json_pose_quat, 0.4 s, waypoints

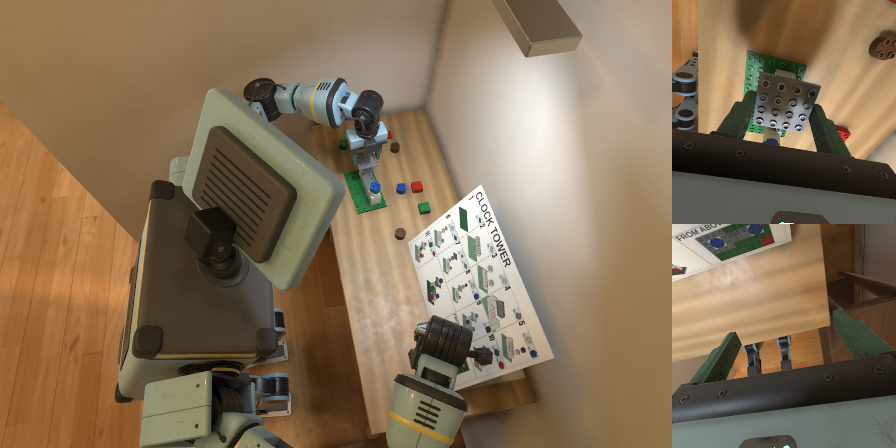R 499 -210 203, 0 0 -100, 0 -100 0, 110. L 481 432 102, 1 0 -100, 99 15 1, 63. Base. Camera 315 -363 1116, 4 49 -87, 99 -13 -3
{"right": {"position": [0.499, -0.210, 0.203], "rotation": [0.002, -1.000, 0.000, 0.000], "gripper": 0.110}, "left": {"position": [0.481, 0.432, 0.102], "rotation": [0.006, 0.653, 0.757, 0.005], "gripper": 0.063}, "base": [0.000, 0.000, 0.000]}

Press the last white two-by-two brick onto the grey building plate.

{"right": {"position": [0.500, -0.210, 0.204]}, "left": {"position": [0.482, 0.432, 0.103], "rotation": [0.004, 0.653, 0.757, 0.003], "gripper": 0.075}}
